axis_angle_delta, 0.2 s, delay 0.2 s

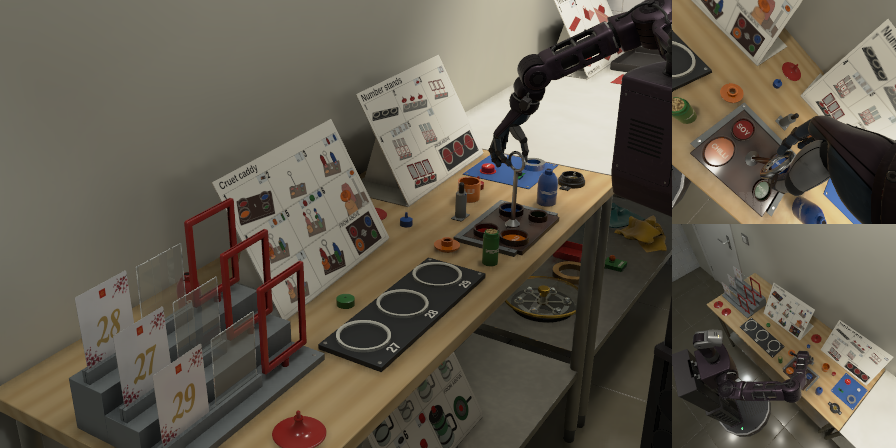R 519 -115 175, -34 -16 -93, 84 38 -38, 39, tips 11 22 104, 17 57 104, 3 89 105, -11 90 102, -24 87 86. Base. Camera -824 1287 926, 75 -51 -43, -57 -82 -2

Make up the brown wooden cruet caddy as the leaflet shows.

position: -0.2 -0.1 0.1; rotation: 0.00 -0.01 -1.00 56.2; gripper: 3.6; thumb: 0.2 0.0 0.0; index: 0.1 -0.7 0.0; middle: 0.0 0.0 0.0; ring: 0.0 0.0 0.0; little: 0.0 0.1 -0.1
base: 0.0 0.0 0.0
